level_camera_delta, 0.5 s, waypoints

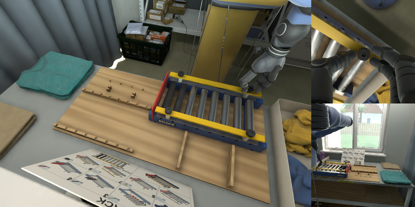R 419 517 463, 1 100 0, 98 0 21, 31, tips 0 -27 176, 15 26 178, -15 26 178. Base. Camera 653, 0 81 59, 100 0 0

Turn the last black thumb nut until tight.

R502500498500388501499t500500501i500499500m500500500 B500500500
